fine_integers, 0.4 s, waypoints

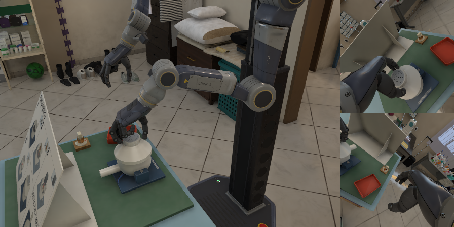R 432 -212 217, 0 0 -100, 100 0 0, 68, tips 15 6 124, 24 88 126, 6 88 125, -10 40 66, -21 39 59. L 499 79 153, 0 1 -100, -94 34 1, 61, tips 15 -9 125, 23 -85 126, 7 -85 126, -10 -40 66, -22 -39 59. Base. Camera 717 772 666, -39 -76 -52, -88 47 -3
43230,-21238,21664,-22188,-22193,-34,6780,1516,557,12430,2370,8831,12559,578,8844,12534,-975,4015,6633,-2134,3944,5939,49866,7862,15270,-18013,25727,135,6141,1483,-868,12476,2349,-8506,12577,685,-8512,12578,-965,-3983,6627,-2152,-3944,5917,0,0,0

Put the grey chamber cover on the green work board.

43259,-21206,21675,-22188,-22193,-33,6768,1531,568,12427,2338,8791,12556,582,8827,12532,-983,4089,6595,-2114,3952,5932,49916,7952,15233,-6037,30869,121,6139,1469,-903,12476,2346,-8490,12577,685,-8531,12581,-969,-3982,6643,-2128,-3937,5857,-3,8,2
